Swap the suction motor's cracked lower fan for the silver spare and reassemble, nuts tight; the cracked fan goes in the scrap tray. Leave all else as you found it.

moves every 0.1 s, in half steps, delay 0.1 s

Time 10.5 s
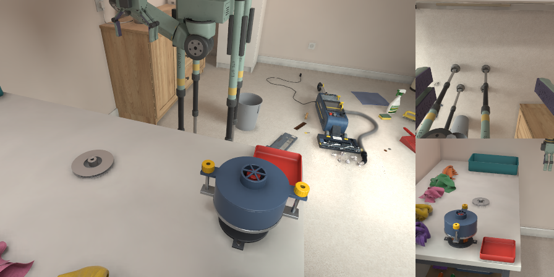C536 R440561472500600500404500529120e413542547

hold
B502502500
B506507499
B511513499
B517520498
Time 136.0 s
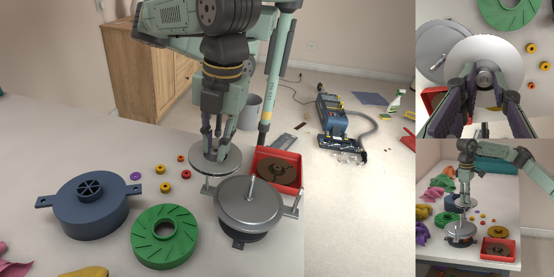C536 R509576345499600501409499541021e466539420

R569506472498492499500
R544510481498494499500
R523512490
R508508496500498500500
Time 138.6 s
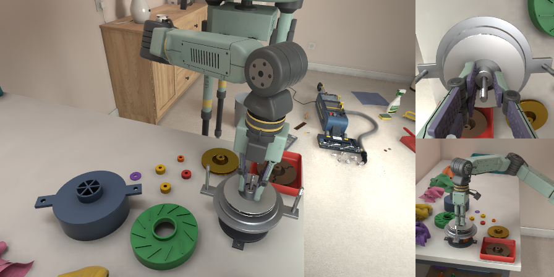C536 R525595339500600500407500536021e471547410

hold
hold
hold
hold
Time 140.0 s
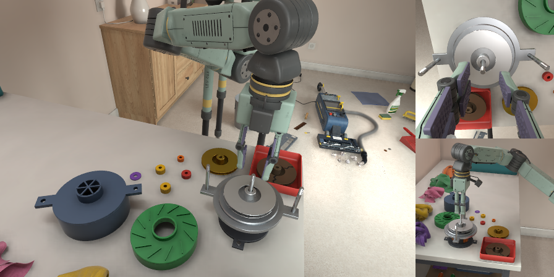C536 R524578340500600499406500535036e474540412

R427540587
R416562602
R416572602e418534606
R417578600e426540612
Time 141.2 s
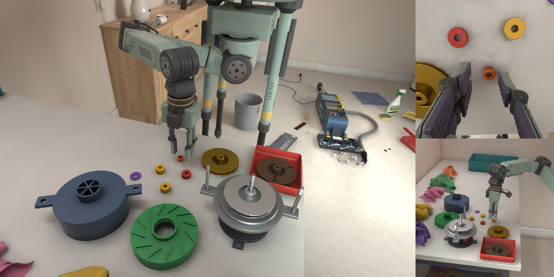C536 R485612387500600499406501535035e440559466

hold
hold
hold
R500516500
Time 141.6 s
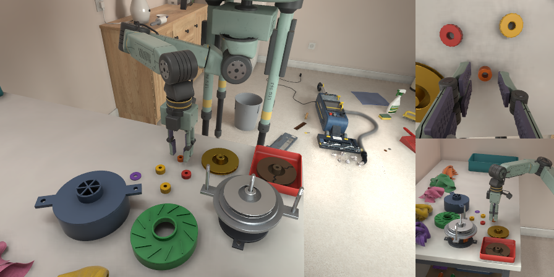C536 R484614388500600500406500535035e440560466

R500530500
R500524500
hold
hold
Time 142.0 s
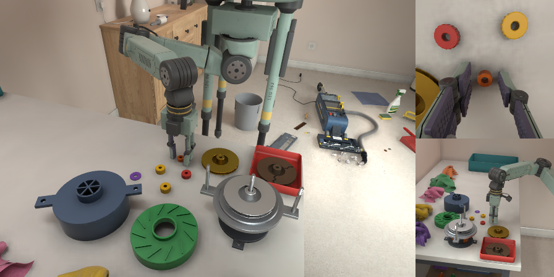C536 R484618388500600500406500535035e440561466

R500500500500500500479
hold
hold
hold
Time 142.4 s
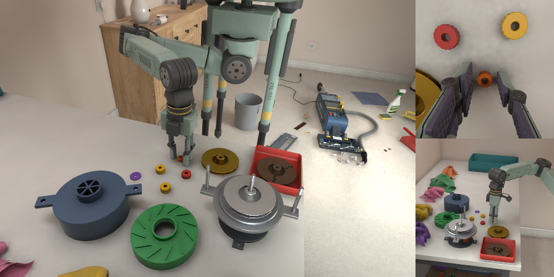C536 R484618388500600500406500535029e440562466

hold
hold
hold
R500500500500500500494
hold
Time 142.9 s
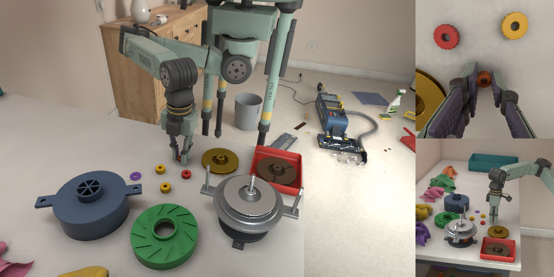C536 R484618388500600500406500535018e440562466

hold
hold
hold
R500494500
R501486498
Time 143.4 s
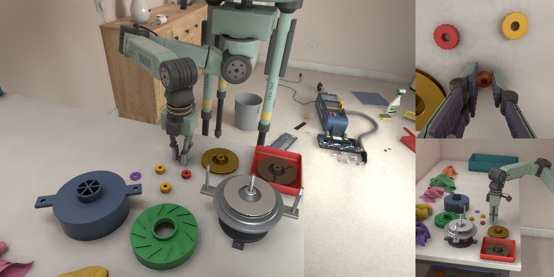C536 R484618388500600500406500535018e440562466

R511462486
R526436469
R546420445
R563414423
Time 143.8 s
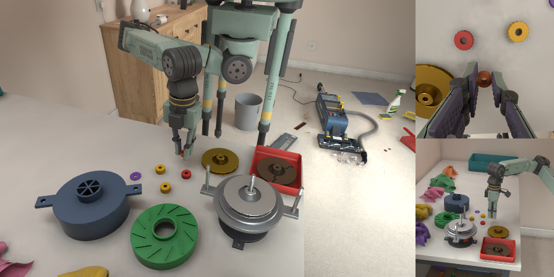C536 R488608383500600500406500535018e441558462

R575418411
R579424405
R582430401
R579438402
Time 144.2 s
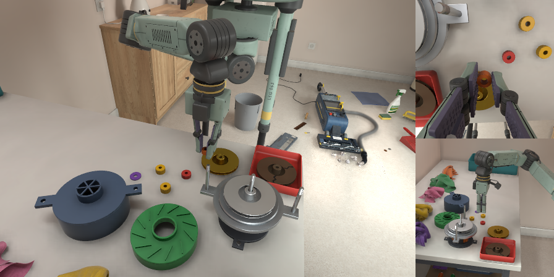C536 R503591364500600501406500535018e450547439

R575448407
R571458413
R560472427
R545486444
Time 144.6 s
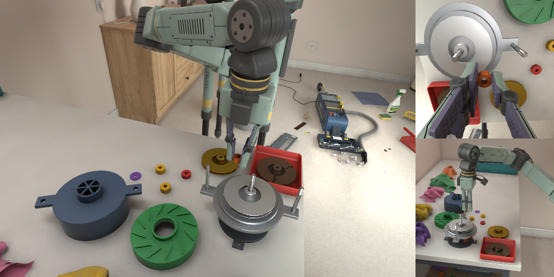C536 R519580345500600501406500535018e467541418

R529500462
R514512478
hold
R500504497
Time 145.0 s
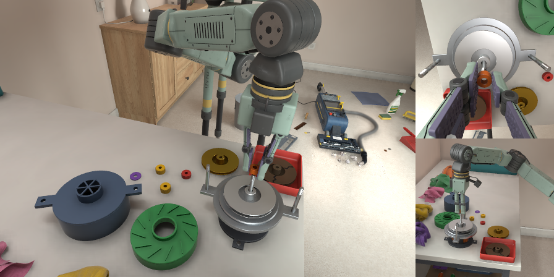C536 R525580338500600500406500535018e475541410

R500500500
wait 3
R500502500
R500506500e499494504
R500510500e498498503
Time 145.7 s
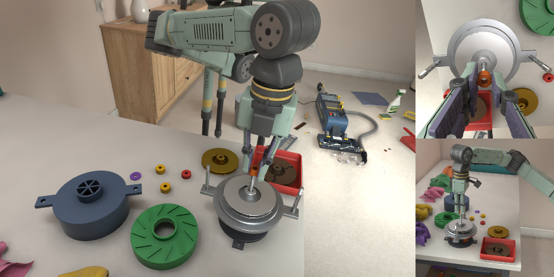C536 R525581338500600500406500535018e475541410

R500512500
R500510500
R499506502
R499502502
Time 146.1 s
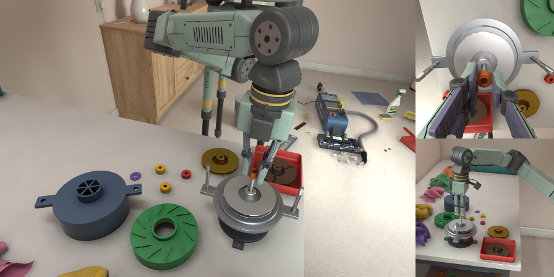C536 R525583338500600500407500535018e474541411

hold
hold
R500528500
R500552500
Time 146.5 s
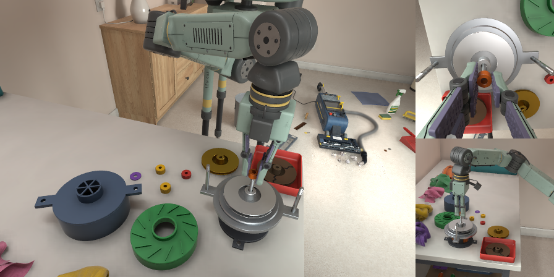C536 R525583338500600500406500535018e474542411

R498554499
R500538500
R500518500
R500508500500500500517
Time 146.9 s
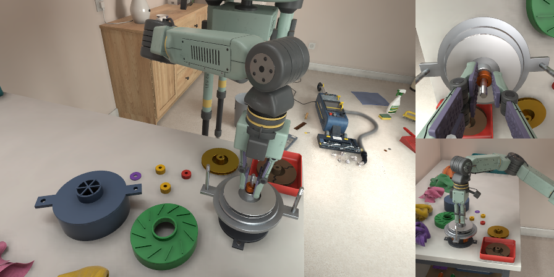C536 R525593338500600500406500535018e472546410

R500500500
hold
hold
hold
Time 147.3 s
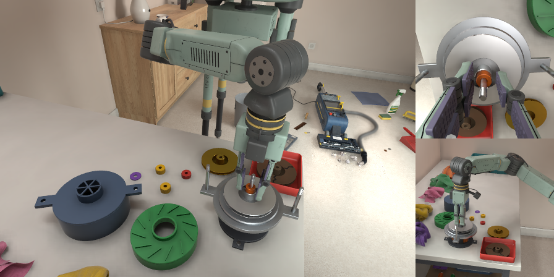C536 R525593338500600500407500535034e472546410

hold
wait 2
R500486500
R500470500
R500448500
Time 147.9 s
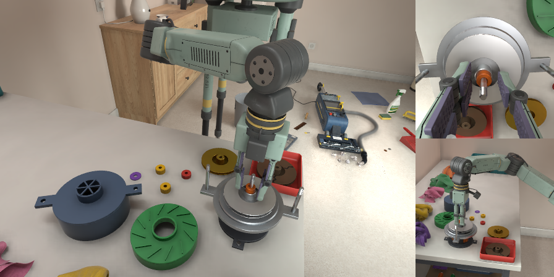C536 R524592338500600500407500535035e472546410

R498432499500500500533
R482426494
R457434488
R420464477
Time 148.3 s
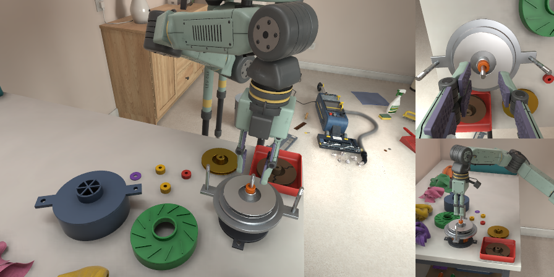C536 R523580338500600500406500535039e475541411

R387500467
R370538463
R375564463
R391584468
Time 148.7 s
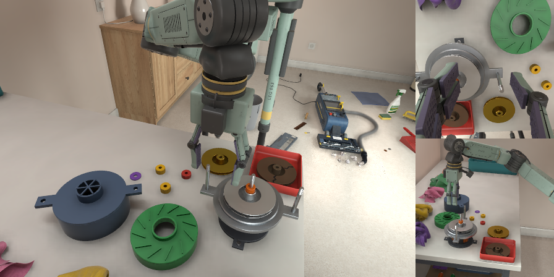C536 R502578332500600500407500536068e471543412

R409592474
R434594481
R464584488
R485568494
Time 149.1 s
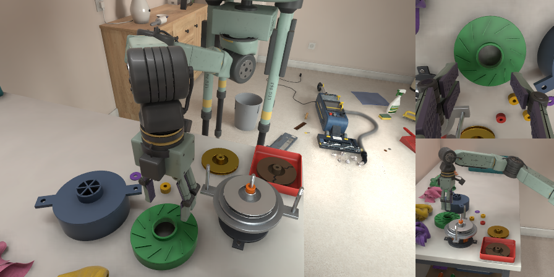C536 R483596326500600501407500536068e466553413

R496546499
R500526500
R502516501
hold
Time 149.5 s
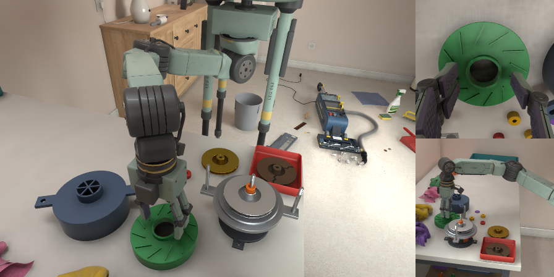C536 R481607325500600500407500536068e463558413

R500502500
hold
hold
R500512500e499498502
R500522500
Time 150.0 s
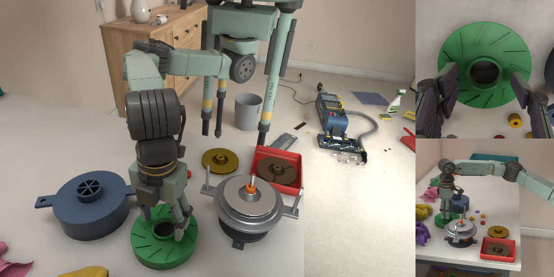C536 R481608325500600500407500536068e463558413

R500518500
hold
hold
R500500500500500500476
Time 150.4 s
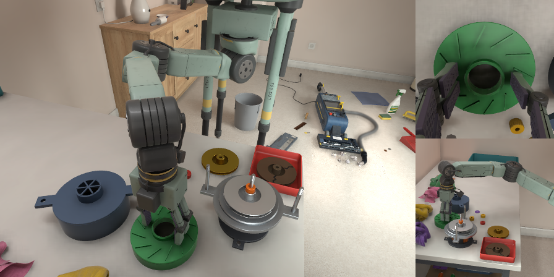C536 R481611325500600500407500536068e463559413

hold
hold
hold
hold
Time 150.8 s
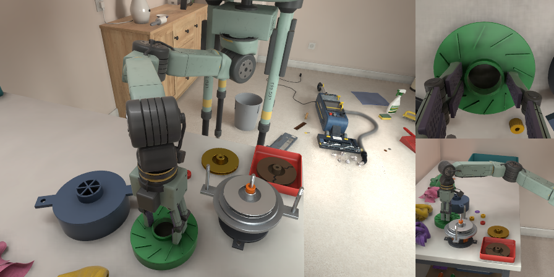C536 R481611325500600500407500536053e463559413

hold
hold
hold
R500500500500500500490
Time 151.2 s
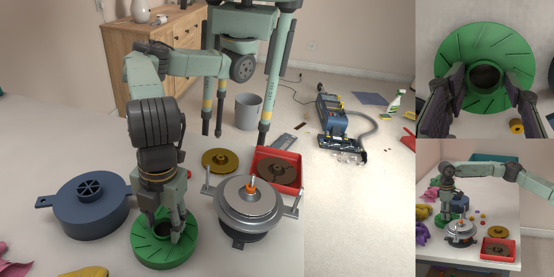C536 R481611325500600500407500536051e463559413

hold
hold
hold
hold
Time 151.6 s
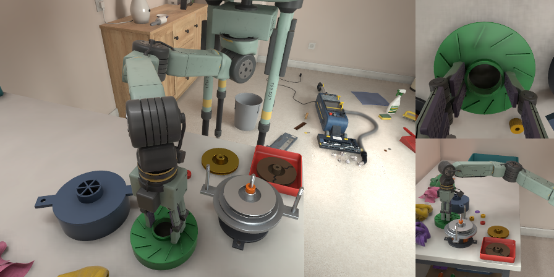C536 R481611325500600500407500536050e463559413

R500488500
R503470500
R504432501
R509398502
